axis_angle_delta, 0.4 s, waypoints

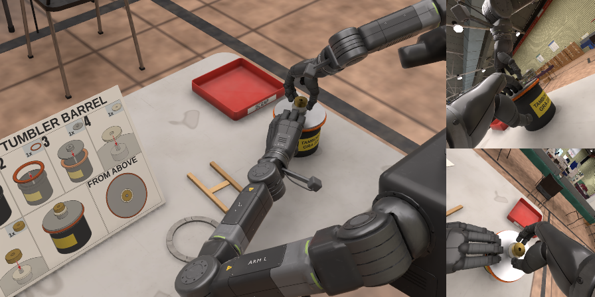R 543 -138 143, -1 0 -100, 100 2 -1, 38, tips 15 20 125, 24 72 125, 6 73 125, -10 41 61, -21 39 55. L 501 -82 85, 40 -69 -60, -29 53 -80, 60, tips 15 -9 125, 21 -84 126, 4 -85 125, -12 -85 122, -27 -87 109. Base. Camera -256 828 1062, 56 -50 -66, -66 -75 1

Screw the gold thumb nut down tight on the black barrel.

right position: 0.2 -0.1 0.0; rotation: 0.02 -0.01 1.00 40.1; gripper: 2.8; thumb: 0.0 0.6 0.0; index: 0.0 -0.4 0.0; middle: 0.0 -0.5 0.0; ring: 0.0 0.0 0.5; little: 0.0 0.0 0.4
left position: 0.0 0.0 -2.0; rotation: 0.69 0.71 0.09 3.1; gripper: 4.5; thumb: 0.0 0.0 0.0; index: 0.0 0.9 -0.1; middle: 0.1 2.8 -0.7; ring: 0.0 0.0 0.0; little: 0.0 0.0 0.0
base: 0.0 0.0 0.0
